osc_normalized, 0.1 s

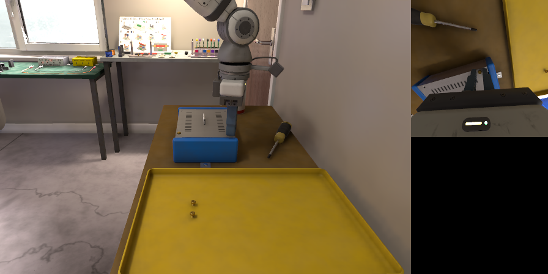R 614 391 72, 0 0 -100, 14 -99 0, 14. Camera 754 -218 332, -29 86 -41, 95 32 2

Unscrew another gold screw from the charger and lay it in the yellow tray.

[0.000, 0.001, -0.002, 0.000, 0.000, -0.328, 0.75]
